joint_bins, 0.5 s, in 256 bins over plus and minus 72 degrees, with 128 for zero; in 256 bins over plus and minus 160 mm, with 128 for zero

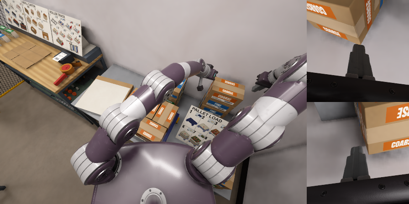R joints 49 40 -4 86 14 46 -33, 433 -559 401, 27 -5 -96, 41 91 7, 0. L joints -45 55 14 46 39 23 -22, 526 -352 393, 33 -67 -66, 66 66 -34, 0. Torso joints 782. Base. Head 0 58. Camera 11 -4 944, 53 0 -85, 0 -100 0

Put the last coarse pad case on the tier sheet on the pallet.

128 132 135 132 133 114 122 0 128 134 137 120 142 122 113 0 128 128 128 128 128 128
